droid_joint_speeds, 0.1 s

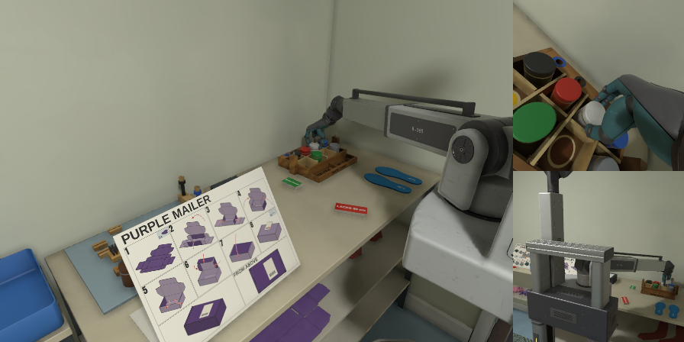R joints 33 80 303 28 -54 -51, 803 -388 67, -1 0 -100, 99 13 -1, 40, tips 15 16 122, 24 71 123, 6 71 122, -8 29 64, -17 31 57. Torso joints 706. Base. Camera -63 770 675, 65 -60 -46, -68 -73 -2

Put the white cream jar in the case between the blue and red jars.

[0.01, 0.00, -0.002, 0.00, 0.00, -0.01, 0.73, 0.001, -0.042, 0.011, 0.003, 0.017, 0.008, 0.000, 0.017, 0.009, 0.000, 0.000, 0.000, 0.002, 0.001, -0.010, -0.001, 0.000, 0.000, 0.00]
